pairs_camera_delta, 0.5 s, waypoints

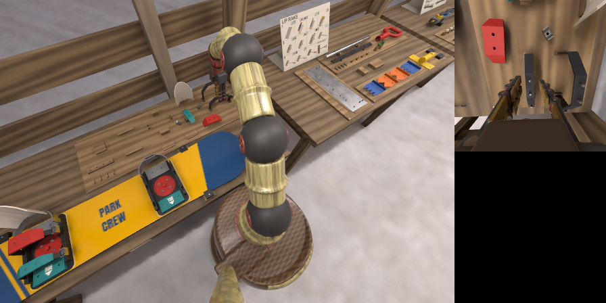R -45 -327 1066, 0 47 88, -52 -75 40, 42. Base. Camera 865, 0 -47 -88

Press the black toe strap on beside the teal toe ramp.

position x=+0 y=+0 z=+0 rotation rx=+0.2 ry=+0.0 rz=+0.0 grip=-41 | base forward=+0 left=+0 turn_left=+0.0
